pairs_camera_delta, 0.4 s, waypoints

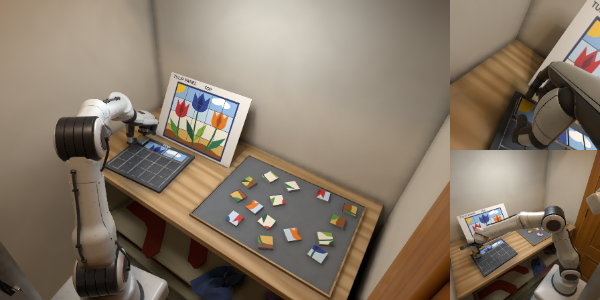R -379 -49 1352, -15 73 67, 48 -54 69, 24, tips 24 35 155, 24 97 157, 9 64 89, -14 61 80, -31 59 72. Base. Camera 858, 4 -78 -62

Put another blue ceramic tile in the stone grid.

position x=+1 y=+4 z=+4 rotation rx=-0.4 ry=-0.6 rz=-0.9 grip=-15 thumb thumb_x=+1 thumb_y=+7 thumb_z=-2 index index_x=+1 index_y=-7 index_z=-2 middle middle_x=+0 middle_y=+0 middle_z=+0 ring ring_x=+0 ring_y=+0 ring_z=+0 little little_x=+1 little_y=+0 little_z=+0
